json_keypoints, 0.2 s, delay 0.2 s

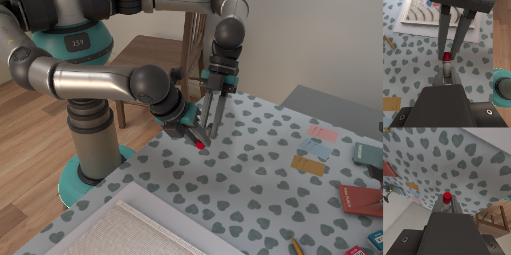R 503 150 116, -7 50 -86, -75 -59 -29, 20. L 478 186 116, 33 -42 -85, -79 -62 0, 18. Camera 998 -148 630, -68 38 -63, 48 87 0
{"right": {"points": [510.8, 89.6, 219.6, 517.8, 162.0, 122.1, 488.1, 138.4, 110.5]}, "left": {"points": [438.6, 235.6, 218.0, 462.9, 173.7, 116.2, 493.1, 197.3, 116.3]}}

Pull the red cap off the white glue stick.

{"right": {"points": [519.7, 77.5, 220.0, 519.4, 144.0, 119.6, 504.5, 132.1, 113.7]}, "left": {"points": [434.4, 240.9, 217.3, 462.3, 181.9, 115.6, 485.3, 199.9, 115.6]}}
